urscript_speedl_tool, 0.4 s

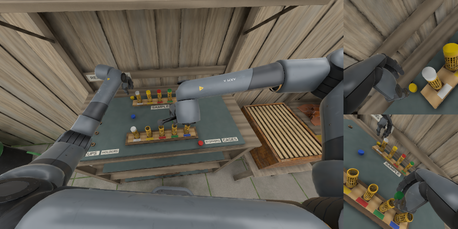R 13 476 323, -1 100 1, -18 -1 98, 20, tips 17 29 124, 25 65 125, 6 65 125, -14 43 56. L -288 518 599, 1 100 0, -15 0 -99, 38, tips 16 -20 124, 26 -74 125, 6 -74 125, -13 -40 67. Base. Head 3 53. Camera 622, 0 80 60, 100 0 0

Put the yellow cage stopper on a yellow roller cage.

speedl(in_tool([0.004, -0.007, -0.001, 0.00, 0.00, 0.00]), a=5) # right
rq_move(241) # right
set_thumb([0.000, 0.000, 0.000]) # right
set_index([0.000, 0.000, 0.000]) # right
set_middle([0.000, 0.000, 0.000]) # right
set_ring([0.000, 0.000, 0.000]) # right
speedl(in_tool([0.000, -0.002, 0.047, -0.01, -0.01, 0.00]), a=5) # left
rq_move(154) # left
set_thumb([0.000, 0.000, 0.000]) # left
set_index([0.000, 0.000, 0.000]) # left
set_middle([0.000, 0.000, 0.000]) # left
set_ring([0.000, 0.000, 0.000]) # left
set_base([0.000, 0.000, 0.000])
set_head([0.00, 0.00])
